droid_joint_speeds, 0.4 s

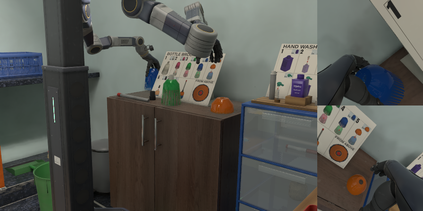R joints 80 65 -80 124 50 -81 36, 431 -277 245, 0 0 -100, 100 -1 0, 96, tips 15 -12 123, 21 106 124, 4 107 126, -13 107 122, -28 104 102. L joints 37 61 -62 49 50 -52 1, 690 316 119, 1 -1 -100, -100 7 -1, 87, tips 15 6 125, 21 -96 126, 4 -97 125, -12 -93 121, -28 -93 108. Torso joints 649. Base. Camera -756 -1115 344, 71 68 -21, 69 -72 0

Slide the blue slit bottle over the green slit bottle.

[0.00, 0.00, 0.00, 0.00, 0.00, 0.00, 0.00, 0.00, 0.000, 0.000, 0.000, 0.000, 0.000, 0.000, 0.000, 0.000, 0.000, 0.000, 0.000, 0.000, 0.000, 0.000, 0.000, 0.07, 0.36, 0.06, 0.28, 0.14, -0.47, 0.15, 0.26, -0.002, -0.003, 0.001, 0.000, 0.000, 0.000, 0.000, 0.004, 0.000, 0.000, 0.004, 0.000, 0.000, 0.003, 0.000, -0.001, 0.000, 0.000, 0.000]
